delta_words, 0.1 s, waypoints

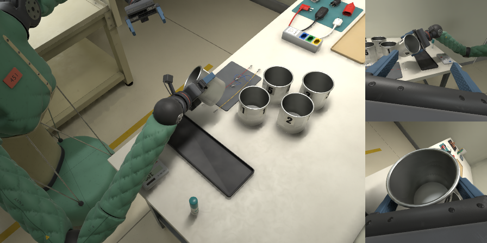R -1 780 697, 50 35 79, 61 -79 -3, 101. L -187 689 926, 35 7 -93, -93 12 -34, 110. Camera 929, -7 82 57, 100 9 0

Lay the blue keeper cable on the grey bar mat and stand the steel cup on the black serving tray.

R left 40 down 20 near 70 tipaway 13 cw 9 tipleft 27 close 13 L right 0 tipaway 0
